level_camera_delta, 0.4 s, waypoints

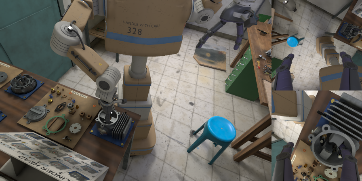R -69 713 488, -3 96 29, 10 29 -95, 126, tips 0 -75 146, 0 74 147. L 341 305 528, 0 100 0, -100 0 -9, 126, tips 0 75 146, 0 -74 147. Base. Camera 790, 8 74 67, 99 -10 0

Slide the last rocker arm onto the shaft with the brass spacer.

R500515500500500501500t500500500i500500500 L500500500500500500500
